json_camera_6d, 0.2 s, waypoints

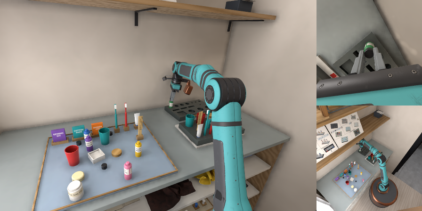R 98 -49 1206, -20 89 41, -7 -43 90, 22. Camera 557, 5 -91 -42
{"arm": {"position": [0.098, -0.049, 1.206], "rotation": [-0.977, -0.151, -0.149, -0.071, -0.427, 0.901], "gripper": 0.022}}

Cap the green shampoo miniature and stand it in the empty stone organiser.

{"arm": {"position": [0.097, -0.046, 1.207], "rotation": [-0.977, -0.151, -0.149, -0.071, -0.428, 0.901], "gripper": 0.000}}
